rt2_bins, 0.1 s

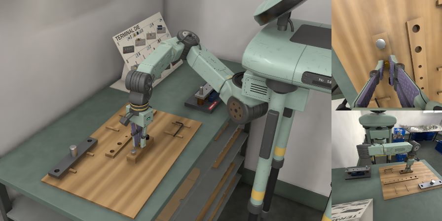R 526 246 906, 1 0 -100, 98 -18 1, 12. Base. Camera -77 1091 1707, 43 -72 -54, -86 -51 1

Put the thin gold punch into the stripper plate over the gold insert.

0 128 128 128 128 128 128 255 128 128 128
